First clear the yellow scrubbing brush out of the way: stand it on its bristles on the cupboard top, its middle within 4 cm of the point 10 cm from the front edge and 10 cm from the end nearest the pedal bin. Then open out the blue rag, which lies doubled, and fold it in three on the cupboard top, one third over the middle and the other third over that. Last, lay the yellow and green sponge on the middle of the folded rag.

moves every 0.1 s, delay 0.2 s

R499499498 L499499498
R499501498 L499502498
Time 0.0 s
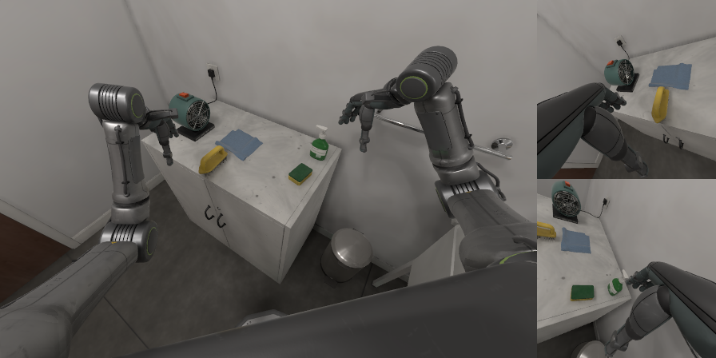C550 R564596378500600500481500598114t518487647i525624648m505625649r485625645l467623622e621602323 L419609379500600500519500402114t518513647i525376648m505376649r485375645l467377622e411622302

R499508498e497511501 L499508499e500509500
R499517498e497521501 L499518499e500518500
R499527499e496529500 L499527499e500526500
R499531499e496533499 L499531499e501530498
R499530499e496533499 L499531499e501529498
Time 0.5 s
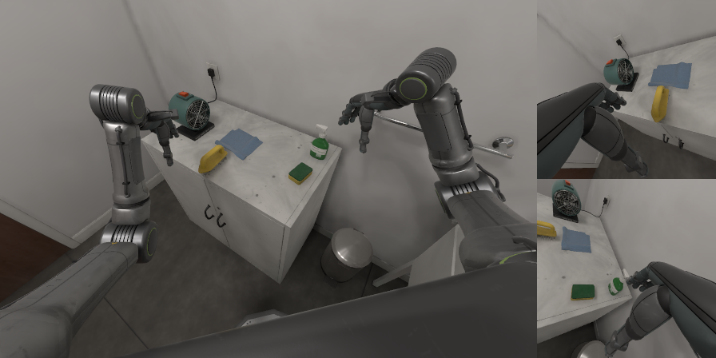C550 R564597378500600500481500598114t518487647i525624648m505625649r485625645l467623622e621602323 L419610379500600500519500402114t518513647i525376648m505376649r485375645l467377622e412622302

R500526498e497530500 L499527498e500527500
R500524498e497528502 L499524498e500526501
R499520498e498524504 L499520498e499523504
R499513499e497517505 L500513499e498516504
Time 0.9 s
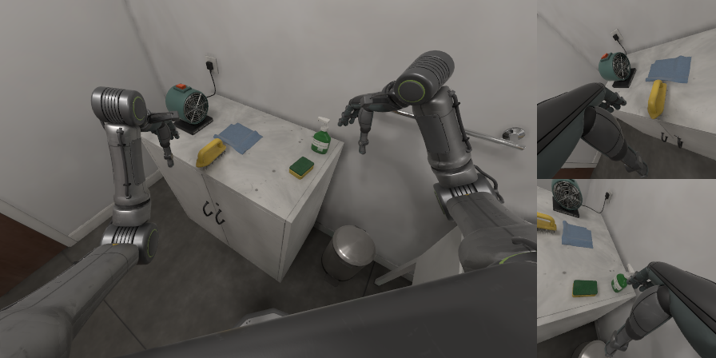C550 R564598378500600499481501598114t518487647i525624648m505625649r485625645l467623622e621603322 L419611379500600500519500402114t518513647i525376648m505376649r485375645l467377622e412623301

hold
hold
hold
hold
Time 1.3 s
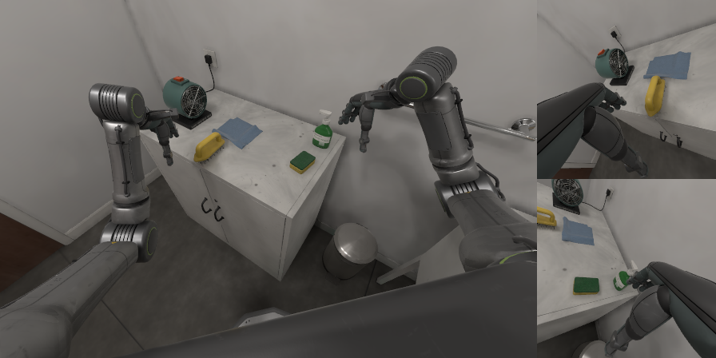C550 R564596378500600500481500598114t518487647i525624648m505625649r485625645l467623622e621602323 L419609379500600500519500402114t518513647i525376648m505376649r485375645l467377622e412621302

R488501501501498500500t500503501i500497501m500497500r500497500l500498501
R474504505502496501500t500506501i500494501m500494500r500494500l500496502 L499500499
R457507509504492502500t500509501i500491501m500491500r500491500l500494503
R445509512505490502500t500510500i500491500m500490500r500490500l500494503
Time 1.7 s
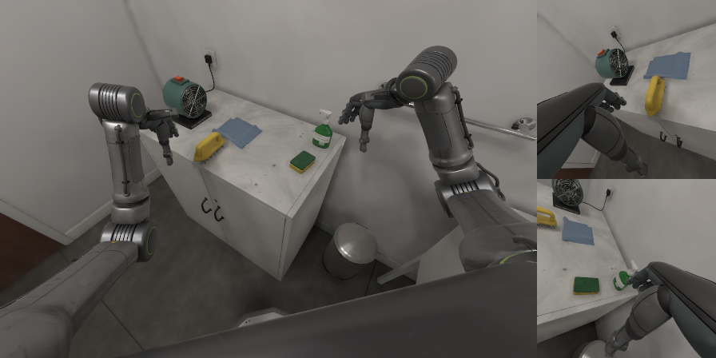C550 R563596379500600500481500598114t518488647i525623649m505624649r485624645l467622623e620602323 L419609379500600500519500402114t518513647i525376648m505376649r485375645l467377622e411621303

R438511513506489502500t500510500i500491499m500489500r500490500
R435512514506488503500t500510500i500490500m500489500r500490500l501495502 L499499498
R434512514506488503500t500510500i500490500m500489500r500489500l501494503
R433512514507488503500t500511500i500490500m500490500r500489500l500493503
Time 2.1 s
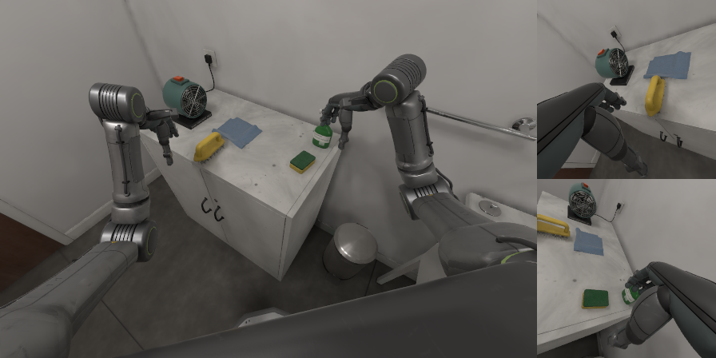C550 R547599383497600504471495595093t518500648i525611649m505612649r485612645l467615626e600613328 L419609379500600500519500402114t518513647i525376648m505376649r485375645l467377622e412621303

R433512514507488503500t500510500i500490500m500490500r500489500l500492502
R433513514507488503500t500510500i500489500m500489500r500490500l500491501
R433513515507488503500t500509500i500489500m500489500r500490500l500490500
R433513515506488503500t500509500i500495500m500495500r500495500l500491500
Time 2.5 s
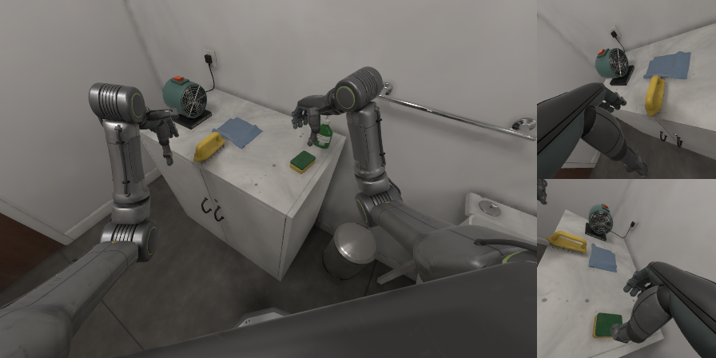C550 R525604389493599510458488590067t518513648i525598649m505598649r485598645l467607630e574623328 L419609379500600500519500402114t518513647i525376648m505376649r485375645l467377622e412621303

R434512516504488503500t500502500i500495500m500495500r500495500l500490500
R434512516501488503500t500503500l500495500
R434512517498488502500m500499500l500495500
R434513517496488502500t501512498i500494499m500497499
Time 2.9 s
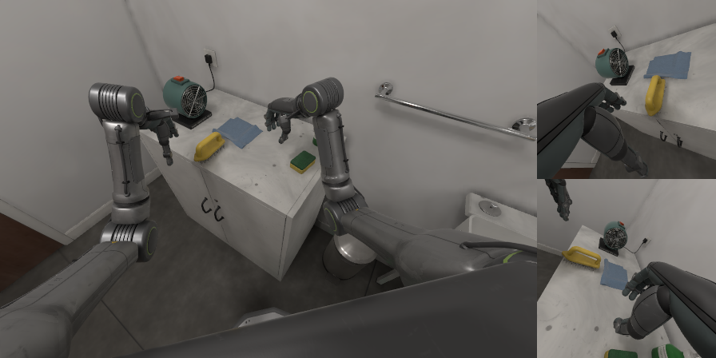C550 R502608394488598515446481582047t518523648i525588649m505588649r485589645l467593630e552627324 L419609379500600500519500402114t518513647i525376648m505376649r485375645l467377622e412621303

R433512518495488501500t500502500i500500499m500499500
R434512518495488502500i500501500
R434512518495489502500
R435512518495489502500m500501500
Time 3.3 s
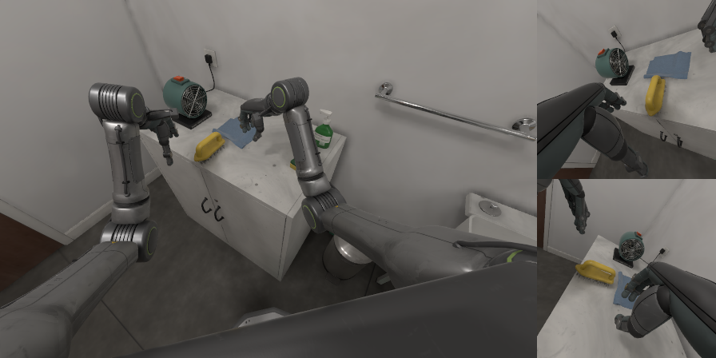C550 R480613400485599508435484574036t518530647i525583649m505585649r485587645l467589630e537622326 L419609379500600500519500402114t518513647i525376648m505376649r485375645l467377622e412622302

R436512517495489502500
R439511517495489501500
R444510515496490501500
R451508514496491502500
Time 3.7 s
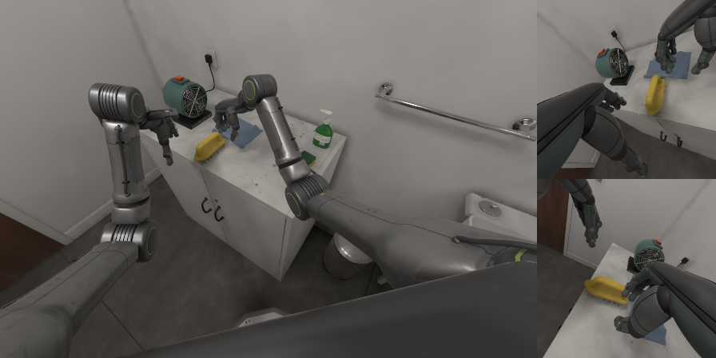C550 R457617406484599499425488566041t518526648i525585649m505586649r485587645l467589630e525611330 L419609379500600500519500402114t518513647i525376648m505376649r485375645l467377622e412622302

R460507512497493502500
R471504509498496502500
R483502506499498501500
hold
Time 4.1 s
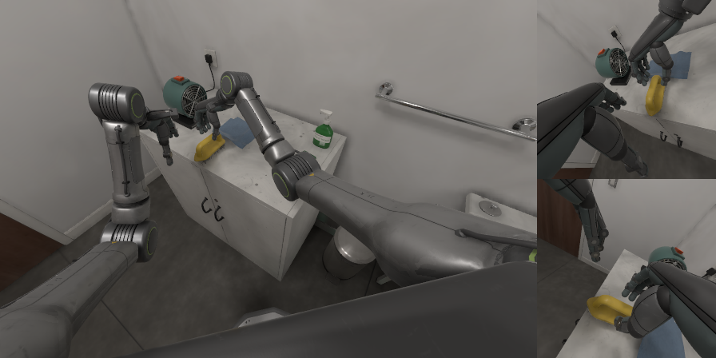C550 R439621410484598492418492557042t518526648i525585649m505586649r485587645l467589630e517597336 L419610378500600500519500402114t518513647i525376648m505376649r485375645l467377622e413622302

hold
hold
hold
R502499499500500501500
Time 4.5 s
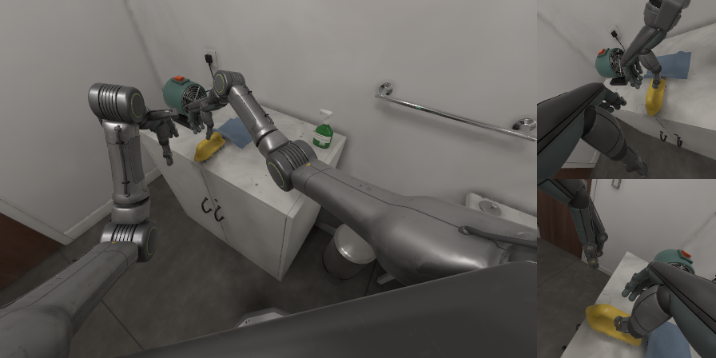C550 R435622412484598490417492555042t518526648i525585649m505586649r485587645l467589630e514591338 L419609378500600500519500402114t518513647i525376648m505376649r485375645l467377622e412622302

hold
hold
R502510498
R502521498
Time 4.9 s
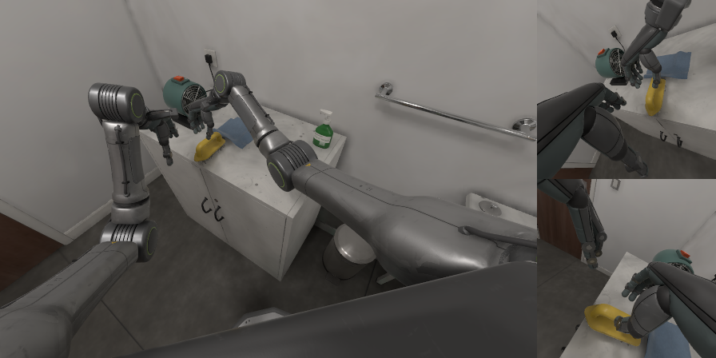C550 R435622412483598490417491555042t518526648i525585649m505586649r485587645l467589630e514591338 L419609378500600500519500402114t518513647i525376648m505376649r485375645l467377622e412622302

R502531498
R502532499
R502529499
R502522498
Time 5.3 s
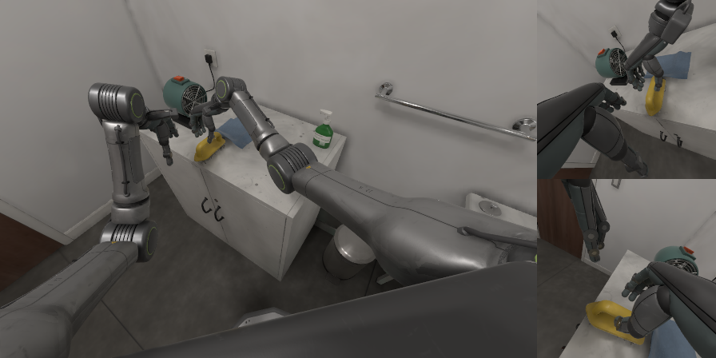C550 R435628412483598490417491555042t518526648i525585649m505586649r485587645l467589630e514593337 L419609378500600500519500402114t518513647i525376648m505376649r485375645l467377622e412622302

R502514498
hold
hold
hold
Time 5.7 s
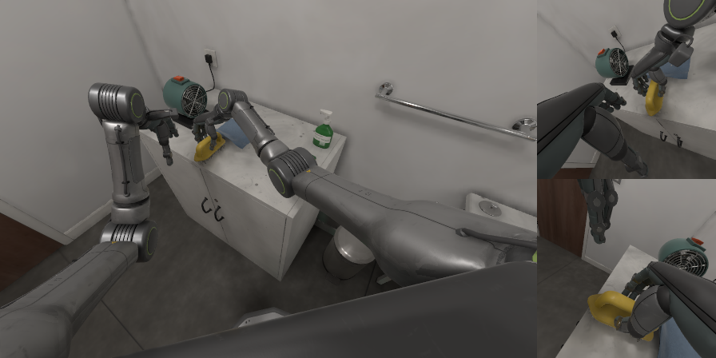C550 R435636412483598490417491555042t518526648i525585649m505586649r485587645l467589630e515595336 L419609378500600500519500402114t518513647i525376648m505376649r485375645l467377622e412621302

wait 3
R502497497
hold
R503497497
hold
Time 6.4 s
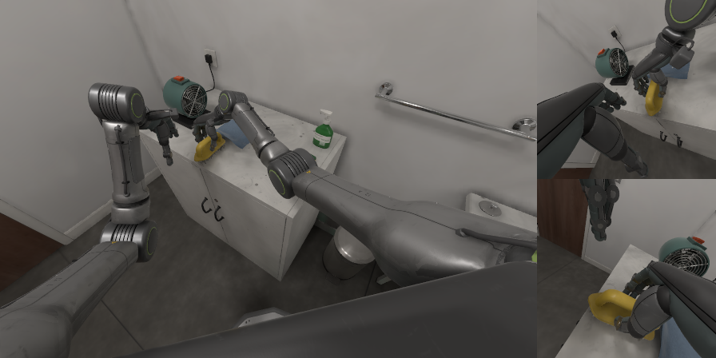C550 R435637412483598490417491555042t518526648i525585649m505586649r485587645l467589630e515596336 L419609378500600500519500402114t518513647i525376648m505376649r485375645l467377622e412622302

R502498498
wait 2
Rt500503500i500498500m500498500r500498500l500498500
Rt500506500i500495500m500495500r500495500l500495500
Ri500495500r500495500l500495500
Rt500505500i500495500m500495500r500495500l500495500
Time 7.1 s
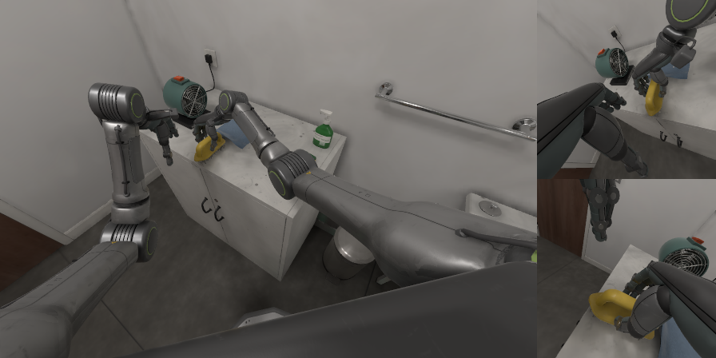C550 R435637412483598490417491555041t518527648i525585649m505586649r485586645l467588630e515596336 L419609378500600500519500402114t518513647i525376648m505376649r485375645l467377622e412622302

Rt500505500i500495500m500495500r500495500l500495500
Rt500505500i500495500m500495500r500495500l500495500
Rt500505500i500495500m500495500r500495500l500495500
Rt500505500i500495500m500495500r500495500l500495500
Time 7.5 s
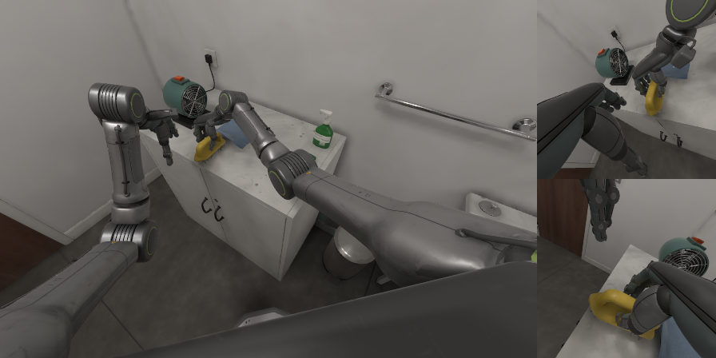C550 R435637412483598490417491555027t518534648i525578649m505579649r485579645l467581630e515596336 L419609378500600500519500402114t518513647i525376648m505376649r485375645l467377622e412622302

Rt500505500i500495500m500495500r500495500l500495500
Rt500505500i500494500m500495500r500495500l500495500
Rt500505500i500494500m500495500r500495500l500495500
Rt500505500i500494500m500495500r500495500l501495500
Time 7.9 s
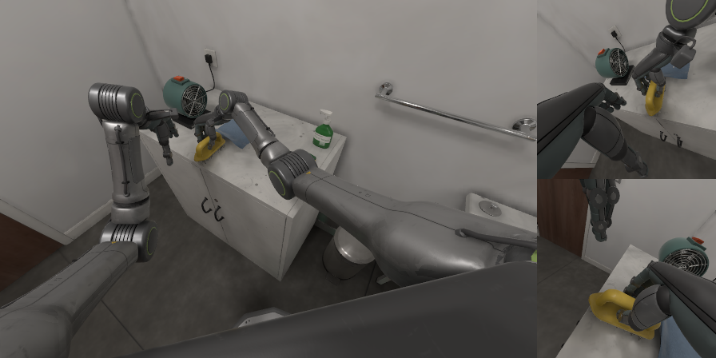C550 R435637412483598490417491555014t518540648i525572649m505572649r485573645l467575630e515596336 L419609378500600500519500402114t518513647i525376648m505376649r485375645l467377622e412622302

Rt500501500m500495500r500495500l501494500
Ri500499499m500495500r500495500l501499500
Rm500495500r500495500
Rt500508498i500495499m500500499r500494500l500499500
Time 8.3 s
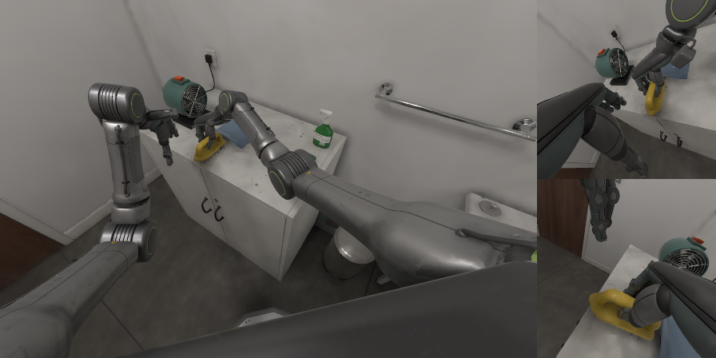C550 R435637412483598490417491555007t518542649i525567650m505566649r485567645l467569630e515596336 L419609378500600500519500402114t518513647i525376648m505376649r485375645l467377622e412621302

Rt500512497i500493499m500501499l500499500
Rt500515495i499490497m500500498
Rm500499499l500498499
hold
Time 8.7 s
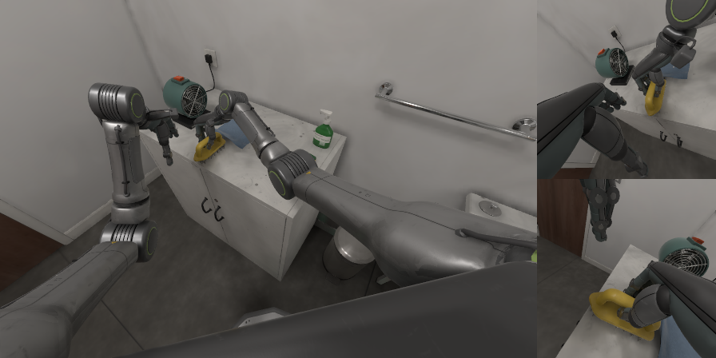C550 R435637412483598490417491555004t519544649i525567650m505564648r485560645l467569630e515596336 L419609378500600500519500402114t518513647i525376648m505376649r485375645l467377622e412622302

Rt501511497l501497499
hold
hold
R501487498
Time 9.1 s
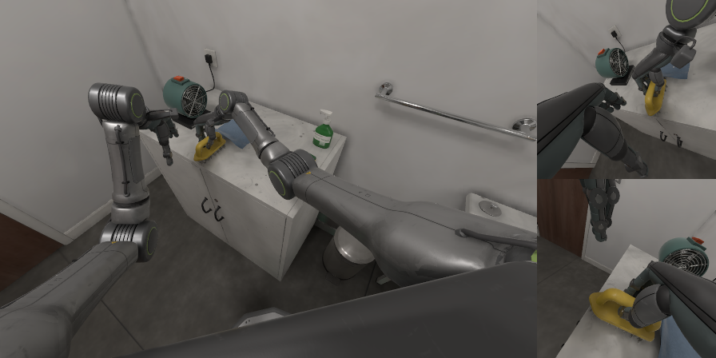C550 R435637412483598490417491555001t518546648i525567650m505563647r485559645l467568630e515596336 L419609378500600500519500402114t518513647i525376648m505376649r485375645l467377622e412622302

R503475497
R511464493
R523462486
R537472478
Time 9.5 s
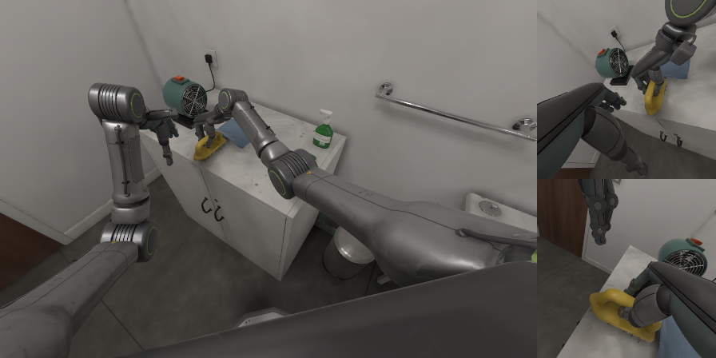C550 R435634412483598490417491555002t519545648i525567650m505563647r485559645l467568630e515596336 L419610378500600500519500402114t518513647i525376648m505376649r485375645l467377622e412621302

R548485472
R555495468
R558499466
R559500465
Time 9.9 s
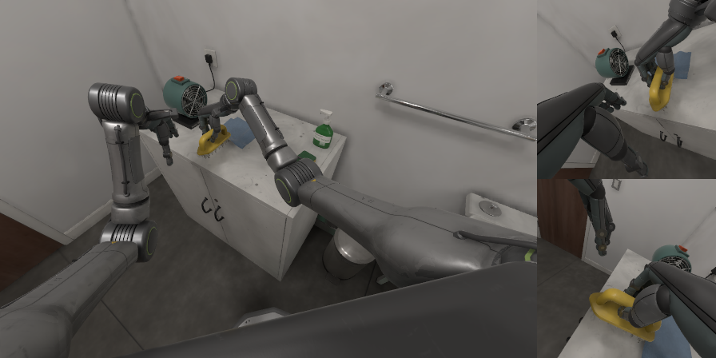C550 R445624406483598491417490555001t519545648i525567650m505563647r485559645l467568630e520605333 L419609378500600500519500402114t518513647i525376648m505376649r485375645l467377622e412621302

R559500465
R559500464
R559500465
R559500464
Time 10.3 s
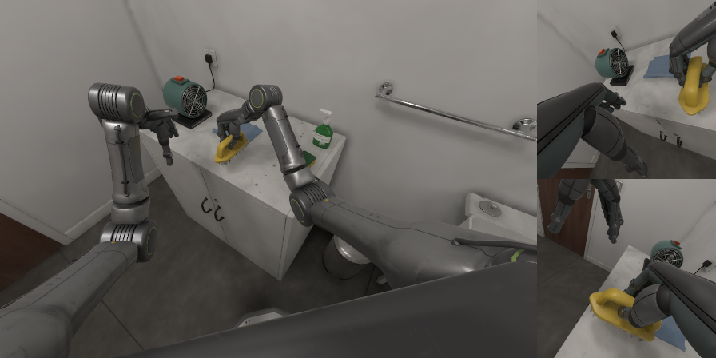C550 R464624395482598491417490556001t519545648i525567650m505563647r485559645l467568630e531619326 L419609378500600500519500402114t518513647i525376648m505376649r485375645l467377622e412621302

R559500465
R559500465
R559500465
R559500465t499511496l500499500
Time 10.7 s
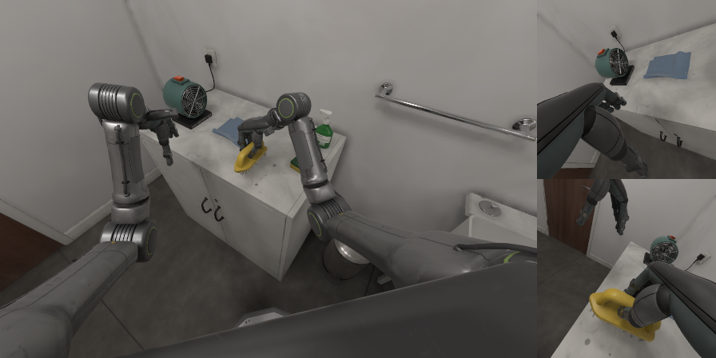C550 R483624384482598492417490556001t519545648i525567650m505563647r485559645l467568630e545629321 L419609379500600500519500402114t518513647i525376648m505376649r485375645l467377622e412621302

R558501465
R552509469
R542518475
R527525483
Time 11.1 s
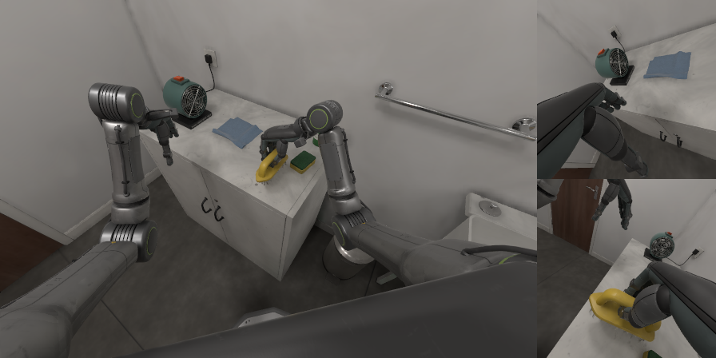C550 R502624373483598491417490555001t518546647i525566650m505563647r485559645l467568630e563634316 L419609379500600500519500402114t518513647i525376648m505376649r485375645l467377622e412621302

R514527491
R505524496
R501519498
R500512499
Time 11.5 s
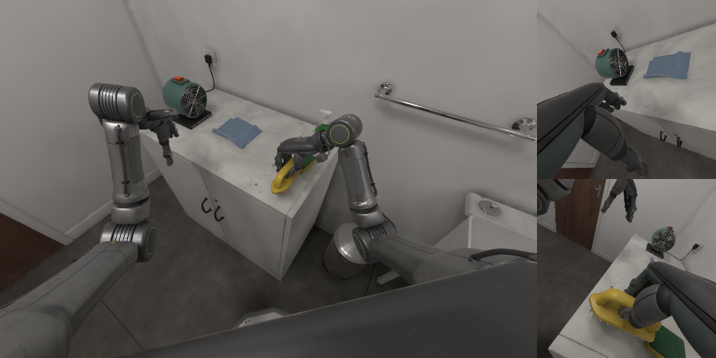C550 R513631367483598491417491555001t518546647i525566650m505563647r485559645l466568630e576639308 L419609379500600500519500402114t518513647i525376648m505376649r485375645l467377622e412621303

hold
hold
Rt500510497l501497499
hold
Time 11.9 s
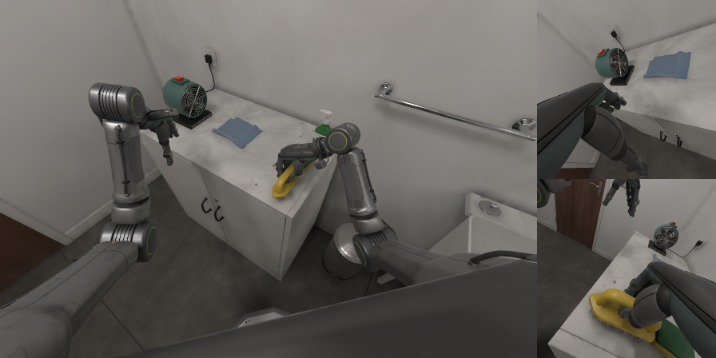C550 R514636366483598490417491555001t518546647i525566650m505563647r485559645l466568630e576641304 L419609379500600500519500402114t518513647i525376648m505376649r485375645l467377622e412621303

hold
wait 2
R498499499
hold
hold
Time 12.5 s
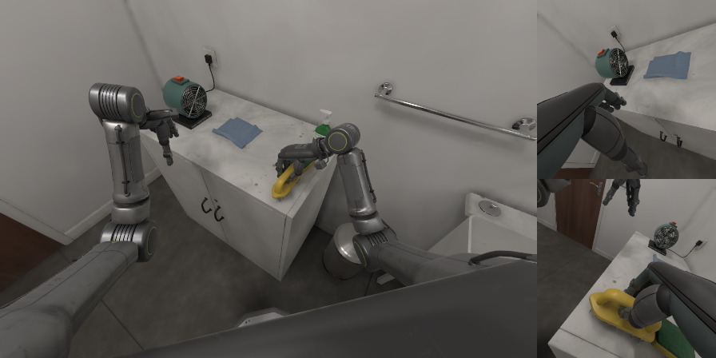C550 R513636366483598490417491555001t518546647i524566650m505563647r485559645l466567630e575641304 L419609379500600500519500402114t518513647i525376648m505376649r485375645l467377622e412621303

hold
hold
R500500499t500505499i500495498l501499500
Rt500501500i500499500l500499500
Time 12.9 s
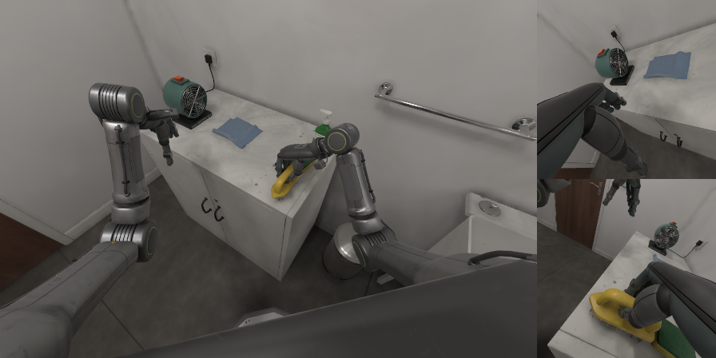C550 R513637367483598490417491555001t518546647i524566650m505563647r485559645l466567630e575641304 L419609379500600500519500402114t518513647i525376648m505376649r485375645l467377622e412621303

Rt500500499i500501500m500501500r500501500l500501500
R500499499t500500499
Ri500501499m500502500r500502500l500502500
Rt500499500i500501500m500502500r500502500l500502500
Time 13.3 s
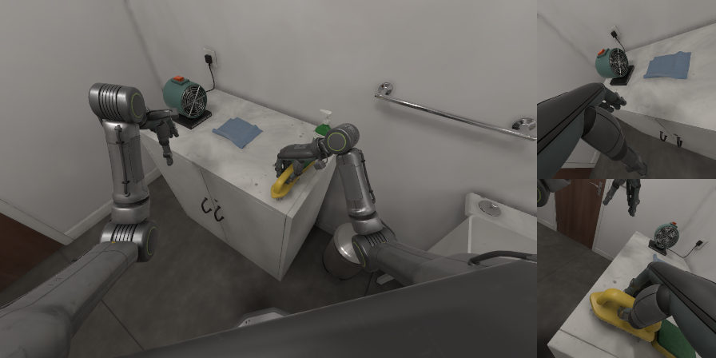C550 R513637367483598490417491555004t518544648i525568650m505563647r485559645l466568630e575641304 L419609379500600500519500402114t518513647i525376648m505376649r485375645l467377622e412621303

Rt500496500i500505500m500505500r500505500l500505500
Rt500490500i500508500m500510501r500509500l500508500
Rt500488501i500510500m500513502r500516500l500509500
Ri500508500m500511502r500511499l500510500
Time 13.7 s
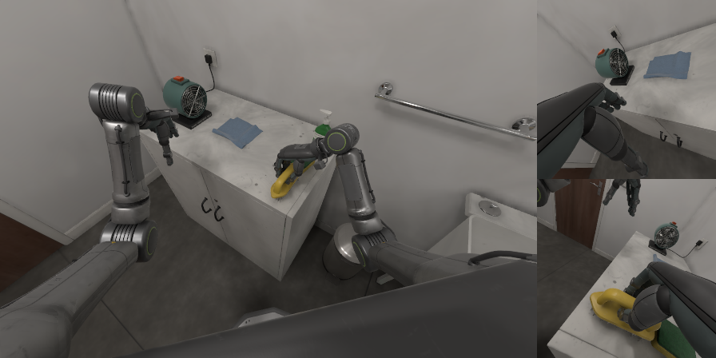C550 R513637367483598490417491555010t518541647i525571649m505567647r485563645l467572630e575641304 L419609379500600500519500402114t518513647i525376648m505376649r485375645l467377622e412621303

Rr500511500l501507500
Rm500503500
hold
hold
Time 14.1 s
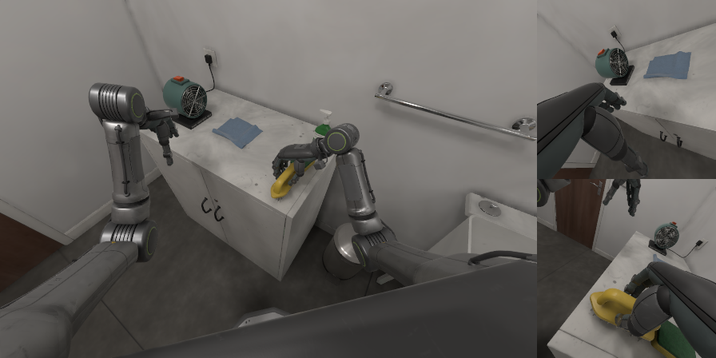C550 R513637367483598490417491555031t518531648i525580649m505580649r485579644l467583630e575641304 L419609379500600500519500402114t518513647i525376648m505376649r485375645l467377622e412621303

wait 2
R500488499
R500477499
R500466499
R500462499
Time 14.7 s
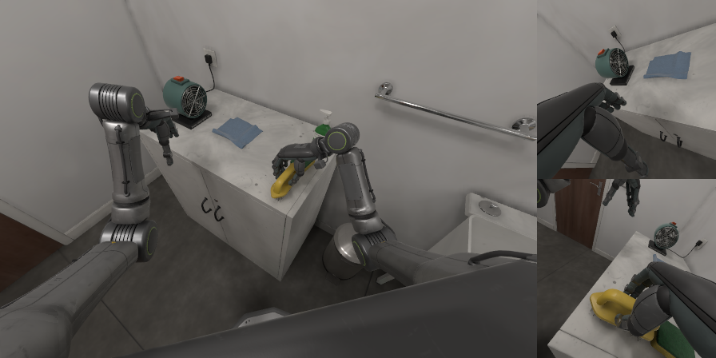C550 R513635367483598490417491555033t518530648i525580649m505581649r485581645l468584630e575641305 L419609379500600500519500402114t518513647i525376648m505376649r485375645l467377622e412621303

R500467499
R500475499
R500486498
hold
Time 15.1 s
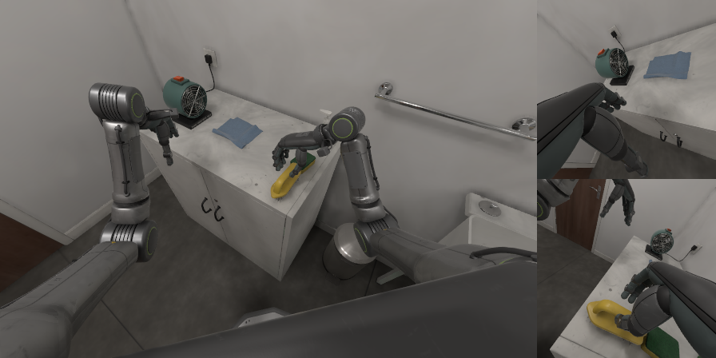C550 R513624367483598490417491555033t518530648i525580649m505581649r485581645l468584630e577636312 L419609379500600500519500402114t518513647i525376648m505376649r485375645l467377622e412621303

hold
R500498499
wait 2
Rt499499500i500502500m500499500
Rt499490502i499513503m500490493r500494497l500499500
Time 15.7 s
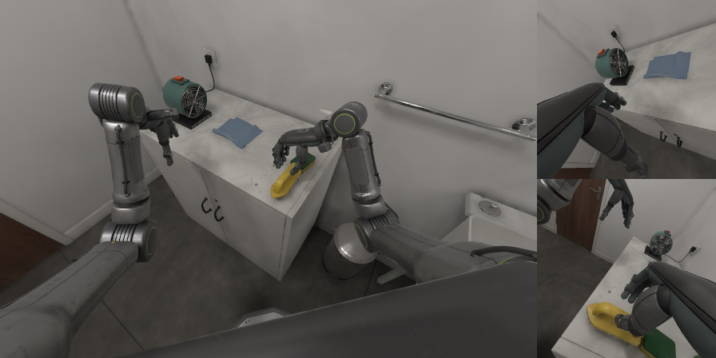C550 R513622366483598490417491555033t518530648i525580649m505581649r485581645l468584630e577634315 L419609379500600500519500402114t518513647i525376648m505376649r485375645l467377622e412621303

Rt500475502i497528502m501477474r501476482l503484494
Rt500464500i494535499m502476456r502469461l507467476
Rt501468497i495529496m502486454r503475446l507467455
Rt500481496m501495469r501493458l503481454
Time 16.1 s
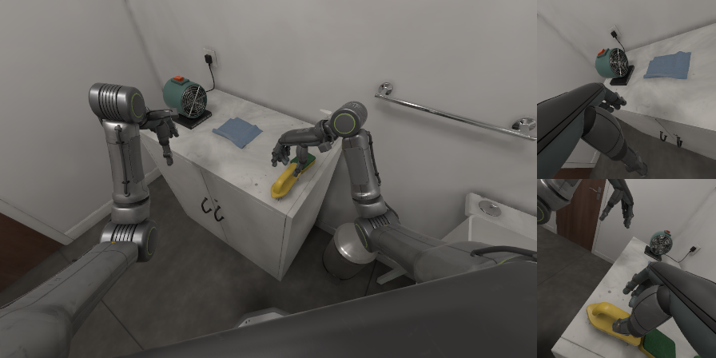C550 R513622366483598490417491555051t518513651i523602652m505562630r486563632l470572626e577634315 L419609379500600500519500402114t518513647i525376648m505376649r485375645l467377622e412621303

Ri499506498m500499487r501500477l500497471
Rm500499494l500500489
Rl501500498
Rr500500498l501500498
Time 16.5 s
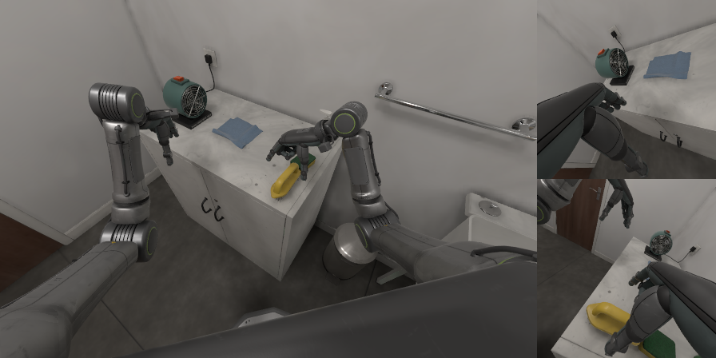C550 R513622367483598490417491555083t518487647i518624648m507553591r488548581l474546576e577634315 L419609379500600500519500402114t518513647i525376648m505376649r485375645l467377622e412621303

R496498504500502500500t500508501i499496501l500501496
R491495514499505500500t500512501i499493501
R483492527499510501500t500513501i500491501l500500498
R475488539498514501500t500512500i500491500
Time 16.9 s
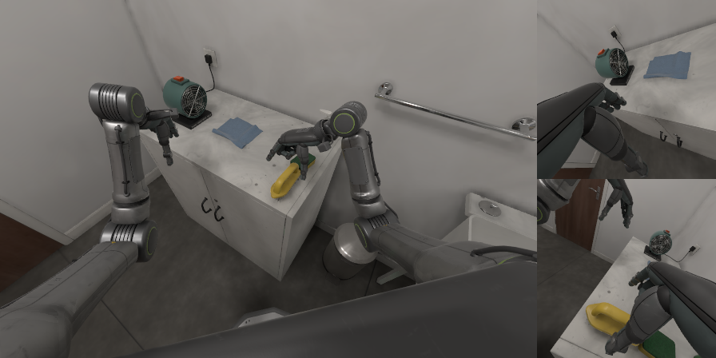C550 R513621367483598490418491556077t518492647i518622648m507552588r488548579l474547572e577634315 L419609379500600500519500402114t518513647i525376648m505376649r485375645l467377622e412621303

R470487547498518501500t500511500i500490500
R466485553498520501500t500511500i500490500
R465487555498521501500t500511500i500490500
R465490556498521501500t500510500i500490500
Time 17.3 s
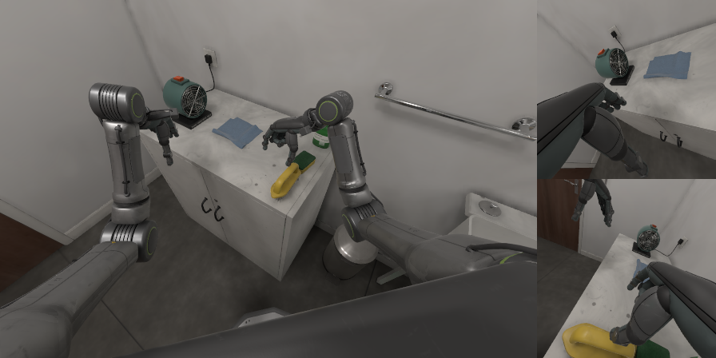C550 R505618381480598490428492569055t518507648i518608649m507552588r488548579l474546571e568630321 L419609379500600500519500402114t518513647i525376648m505376649r485375645l467377622e412621303

R465496557499521500500t500503500i500490500
R465503557499521500500t500502500i500495500
R465510556499521501500t500502500i500495500
R466517554499521501500t500503500r500500499
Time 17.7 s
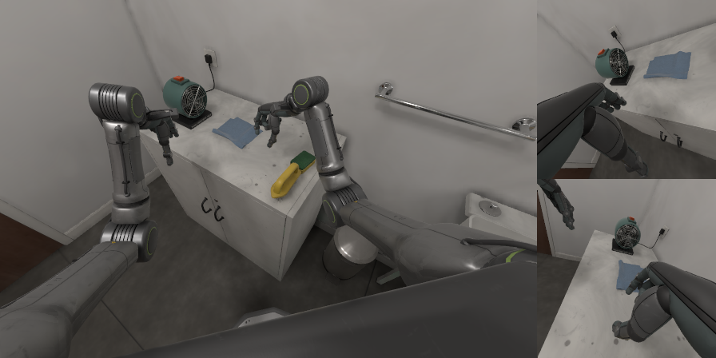C550 R493616400477597491446495584039t518517648i518596649m507552588r488548579l474546571e554623329 L419609379500600500519500402114t518513647i525376648m505376649r485375645l467377622e412622302

R467523553499520501500t500499500i500499500r499500500
R468529551499519501500t500501500i500499500r499500500
R470531549500519501500t500505500i500494500m500500499r500500499l501500499
R471532545500518501500t500501500i500499500m500500501r501500500l501500500
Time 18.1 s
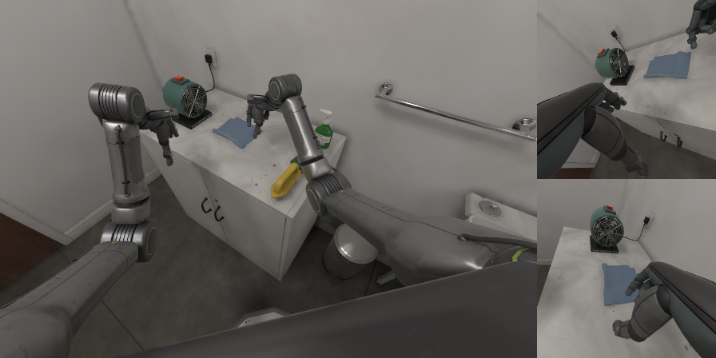C550 R481622419475597493467498594037t518518648i518593649m507552588r488548578l474546571e541615333 L419609378500600500519500402114t518513647i525376648m505376649r485375645l467377622e412622302

R474530542500516500500m500500501
R477527537500514500500r500500501
R480524533500513500500
R485519526501511501500
